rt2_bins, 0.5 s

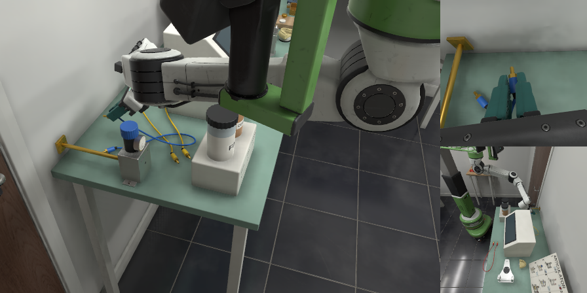R 1010 -69 943, 63 34 -70, 47 -88 0, 13. Base. Camera 267 530 1644, 39 -64 -67, -83 -56 4

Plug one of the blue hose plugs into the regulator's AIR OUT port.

0 128 128 128 128 128 128 254 128 128 128
